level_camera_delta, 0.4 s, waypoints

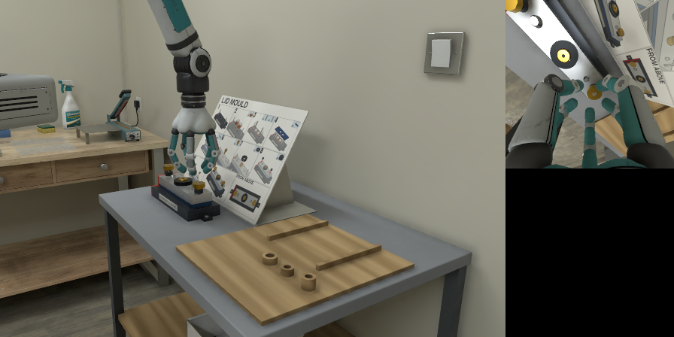R -140 290 1094, 0 100 0, 53 0 -85, 42, tips 0 -29 147, 28 -9 146, 17 23 146, -17 24 146, -28 -9 146. Base. Camera 413, 0 26 97, 100 -1 0

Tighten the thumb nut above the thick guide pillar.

R485500525500399501501t500500500i500500500m500500500r500500500l500500500 B500500500
